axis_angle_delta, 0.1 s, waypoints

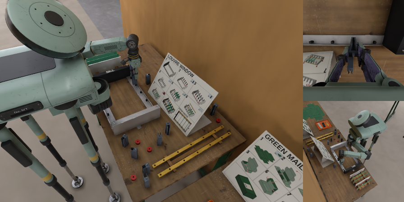R 521 209 99, 0 0 -100, -1 100 0, 21. Base. Camera 167 -706 871, 32 61 -72, 89 -46 0

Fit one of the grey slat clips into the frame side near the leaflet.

position: 0.0 0.0 -0.9; gripper: 0.1
base: 0.0 0.0 0.0
